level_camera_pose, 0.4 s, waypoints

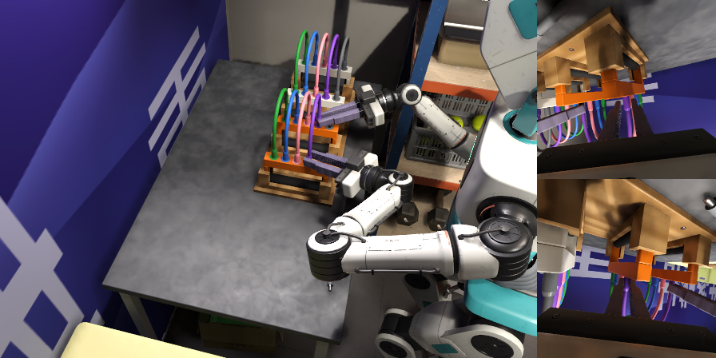R 153 976 1033, -96 21 -18, 19 -1 -98, 13. L 115 974 880, -76 26 60, -62 0 -78, 23. Base. Camera 1120, 0 77 64, 100 0 0
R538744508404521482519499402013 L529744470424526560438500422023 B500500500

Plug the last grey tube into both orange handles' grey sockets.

R538743509404521482518500402028 L529743470424526559438500421028
